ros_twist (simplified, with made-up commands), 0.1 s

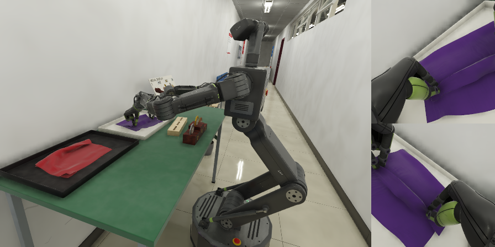R 637 -6 809, 2 16 -99, 97 22 6, 0, tips 16 38 124, 16 52 126, 6 45 63, -10 43 56, -22 42 51. L 645 165 808, 3 -15 -99, -100 5 -4, 0, tips 15 -39 126, 16 -53 126, 6 -45 63, -10 -43 56, -22 -42 51. Base. Camera -123 1083 1235, 39 -86 -33, -90 -43 6

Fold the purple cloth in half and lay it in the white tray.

right_twist: {linear: {x: -0.050, y: 0.007, z: 0.001}, angular: {x: 0.00, y: 0.00, z: 0.00}}
right_gripper: {position: 0.001}
right_thumb: {thumb_x: 0.000, thumb_y: 0.000, thumb_z: 0.000}
right_index: {index_x: 0.000, index_y: 0.000, index_z: 0.000}
right_middle: {middle_x: 0.000, middle_y: 0.000, middle_z: 0.000}
right_ring: {ring_x: 0.000, ring_y: 0.000, ring_z: 0.000}
right_little: {little_x: 0.000, little_y: 0.000, little_z: 0.000}
left_twist: {linear: {x: -0.047, y: 0.004, z: 0.001}, angular: {x: 0.00, y: 0.00, z: -0.04}}
left_gripper: {position: 0.000}
left_thumb: {thumb_x: 0.000, thumb_y: 0.000, thumb_z: 0.000}
left_index: {index_x: 0.000, index_y: 0.000, index_z: 0.000}
left_middle: {middle_x: 0.000, middle_y: 0.000, middle_z: 0.000}
left_ring: {ring_x: 0.000, ring_y: 0.000, ring_z: 0.000}
left_little: {little_x: 0.000, little_y: 0.000, little_z: 0.000}
cmd_vel: {linear: {x: 0.000, y: 0.000}, angular: {z: 0.00}}
